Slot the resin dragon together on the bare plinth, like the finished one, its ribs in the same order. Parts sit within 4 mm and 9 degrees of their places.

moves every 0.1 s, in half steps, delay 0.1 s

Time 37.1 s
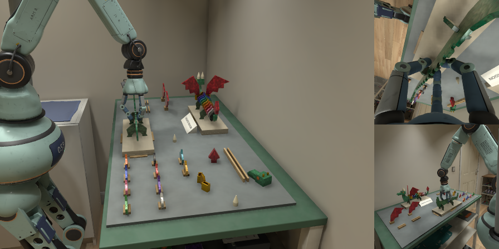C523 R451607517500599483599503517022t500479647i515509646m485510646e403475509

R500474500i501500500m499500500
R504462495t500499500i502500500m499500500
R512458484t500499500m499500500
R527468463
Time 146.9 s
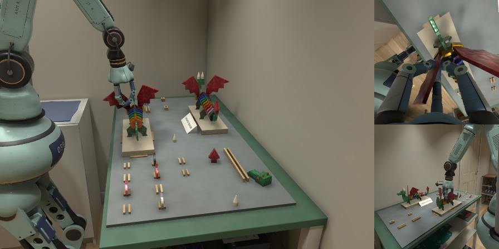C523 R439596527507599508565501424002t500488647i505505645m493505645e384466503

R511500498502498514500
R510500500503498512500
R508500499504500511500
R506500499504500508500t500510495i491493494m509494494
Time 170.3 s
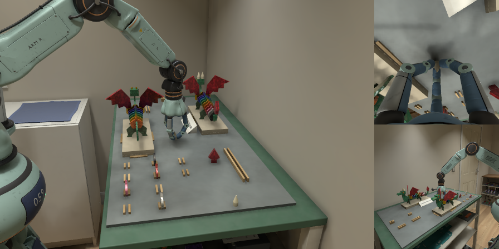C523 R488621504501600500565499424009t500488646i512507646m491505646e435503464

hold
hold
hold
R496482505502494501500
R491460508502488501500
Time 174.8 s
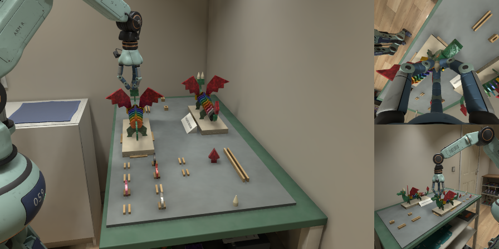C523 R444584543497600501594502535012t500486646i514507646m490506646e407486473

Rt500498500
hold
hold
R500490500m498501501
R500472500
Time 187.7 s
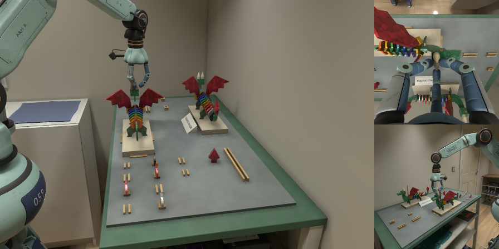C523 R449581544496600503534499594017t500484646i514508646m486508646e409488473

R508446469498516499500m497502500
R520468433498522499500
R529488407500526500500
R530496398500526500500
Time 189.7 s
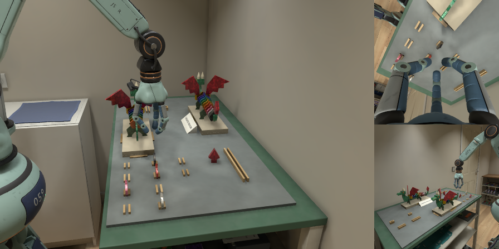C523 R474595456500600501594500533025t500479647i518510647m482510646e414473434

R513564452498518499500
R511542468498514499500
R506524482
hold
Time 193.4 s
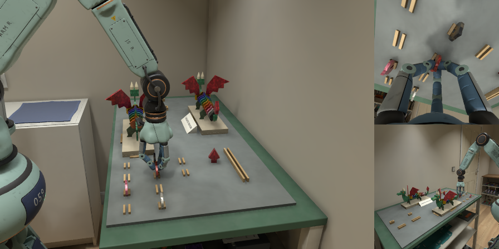C523 R477617444499600500598501519003t500489646i506505645m494505645e430483433

R491458523500474500500
R487454528500468503500
R486450529500464503500
R486448532499462502500i492490493m509490493
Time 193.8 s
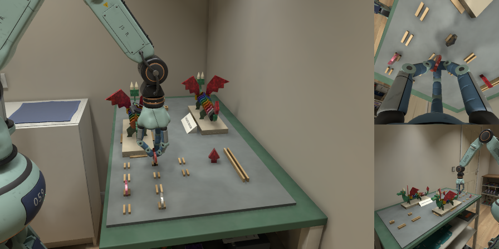C523 R475607449499600500593501538003t500488646i506505645m494505645e423479433

R485448534499462502500
R487452535500464500500
R485456534500464500500
R483460540499462502500m508489493
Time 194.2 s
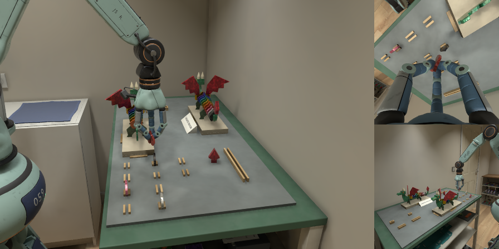C523 R472596456499600499578501562003t500488647i506505645m494505645e415474434

R481468543499462502500
R480476545499464502500
R479484549499464502500
R478490553499462502500
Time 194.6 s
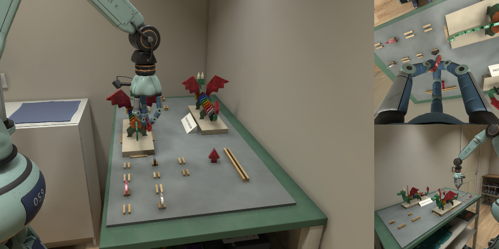C523 R468590466499600497558503581003t500488647i506505645m493505645e410471436

R477496555499462502500t500513493i493490494m507489494
R474502555500464500500
R474504555502464501500
R477508555499462502500
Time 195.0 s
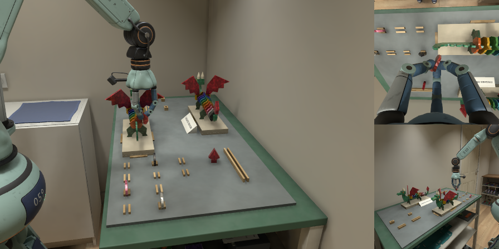C523 R463589478499600496533504594003t500488647i506505645m493504645e408472441

R477514555499462502500
R477518555500464500500
R476520552500464500500
R478520551500466500500t500514493i494490495m506489494
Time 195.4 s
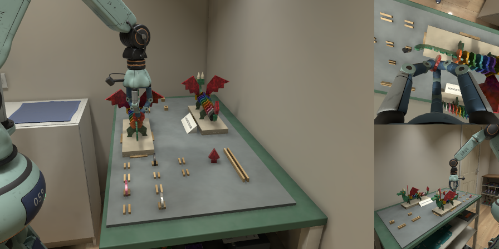C523 R458592490500600495505505600003t500488647i506505645m493504645e409474447

R478520546500468500500
R485514534500476500500
R491510523500484500500
R496506509502492501500
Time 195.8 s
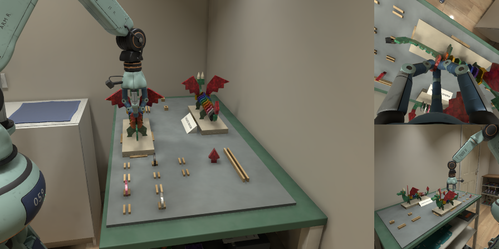C523 R454596498501600494484506599003t500488647i506505645m493504645e409476453

hold
Rt500514492i495489494
hold
hold
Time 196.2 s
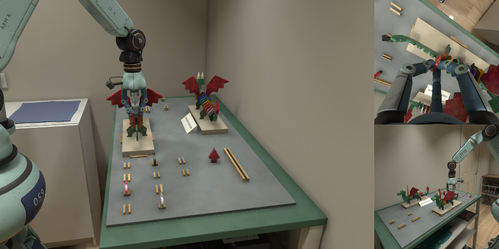C523 R453596499501600495482505598003t500488647i506504645m493504645e409477454

R501504498497500500500
R502510497496498502500
R502514497
R501514498
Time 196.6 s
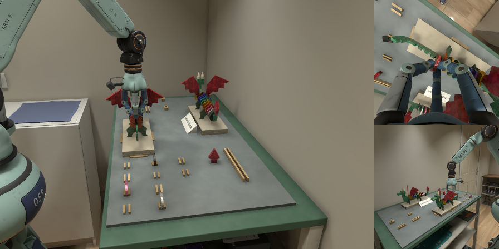C523 R454598499500600494481506598003t500487647i506504645m493504645e410477454

R500516500i496489495m505490495
R500518500
R500518500
R500516500
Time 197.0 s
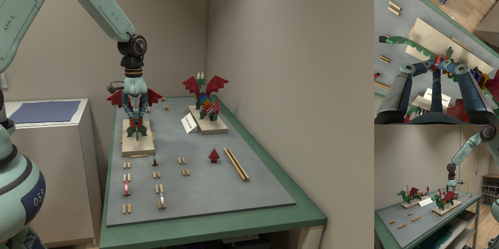C523 R454601498500600493481506598003t500487646i507504645m493504645e412479456

R500512500
hold
Rt500513494i488493493m512493492
hold
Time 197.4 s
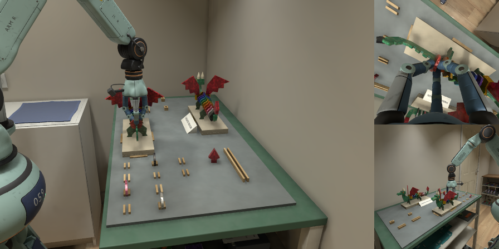C523 R454603498500600493481506598003t500487647i507504645m493504645e412479457

hold
Rt500507497i495496496m506496496
Rt500499500i500499500m500499500
Rt500497500i502500500m498501500
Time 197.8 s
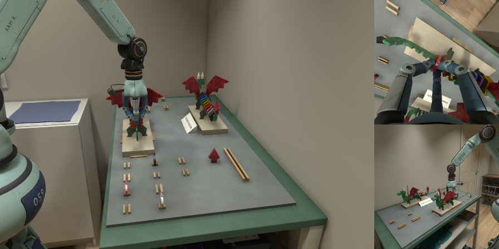C523 R454603498500600493481506598003t500487647i506505645m494505645e412479456

Rt500496500i504501500m496502500
Rt500496499i504502500m495502500
hold
Rt500499500i503502500m496502501
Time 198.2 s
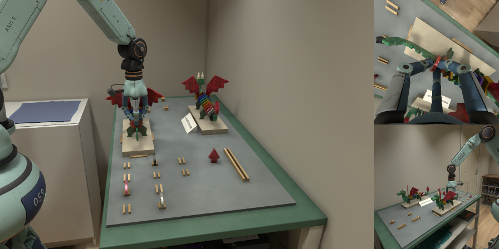C523 R454603498500600493481506598010t500482646i509506645m491505644e412480457

Rt500501500m497502501
R500490500m498502501
R500474500i502502501m498503501
R499464504i502501501m498502501
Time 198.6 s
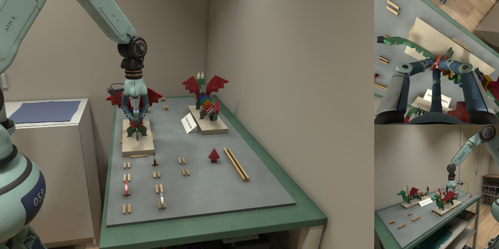C523 R454601498500600494481506598014t500483646i512507645m488507645e412479456

R498462509504502501500i502501501
R499474512507502500500
R498492513510502500500
R499506512i501500500m499500500
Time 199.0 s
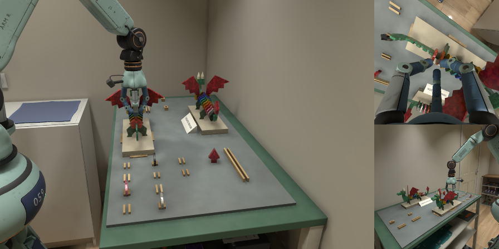C523 R453595500500600497482503598017t500483646i513508646m486508646e409476453

R498516506i502500500
R499520502502500501500i501501501
R500520500t500499501
R500516500t500498501
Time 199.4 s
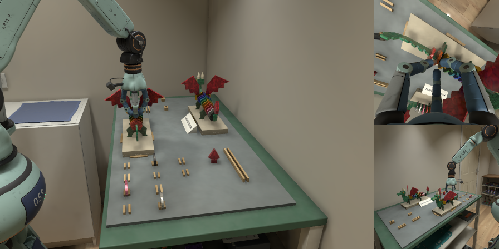C523 R453598502499600500482500598017t500484646i515509646m486508646e410477454

R500510500
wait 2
Rt500497502
hold
Rt500496502
hold
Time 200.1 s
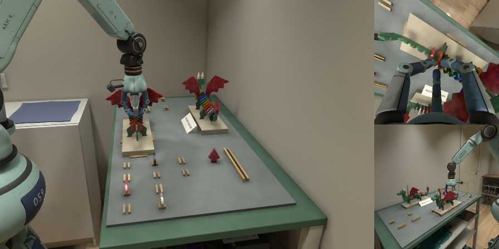C523 R453599502499600500482500598017t500484646i515509647m486508646e411478455

hold
R500492493500504500500t500491502i503501500m496502501
R501482486500508500500
R503480465500518500500t500496500i503501500
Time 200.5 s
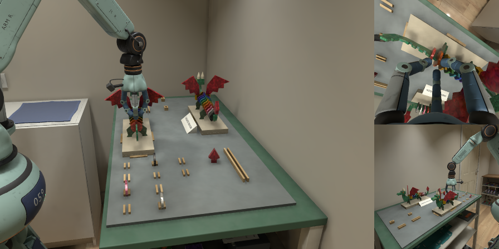C523 R453598501499600500484500599023t500478648i516510647m484509646e410477454

R503486445500528500500t500502499
R505490436500534500500
R505490432500536500500
R505490432500536500500
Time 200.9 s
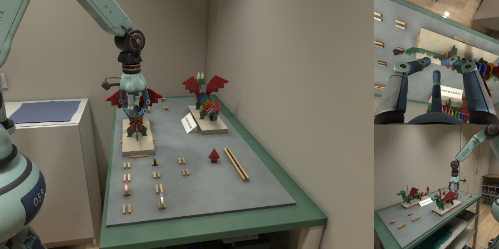C523 R454595489499600500506500600026t500478647i518510647m482510647e408473447

R505492432500536500500
R507494430500536500500
R505496429498536499500
R505498429497538500500
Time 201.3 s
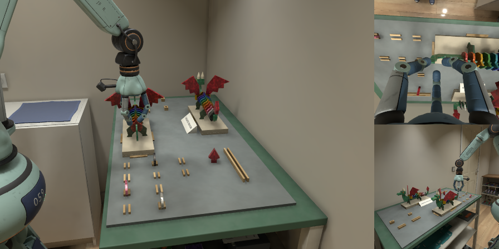C523 R455593474500600501532499595026t500478647i518510647m482510647e405470439

R505498432499536502500
R505500432500536500500
R505502432498536499500
R505508432498536499500
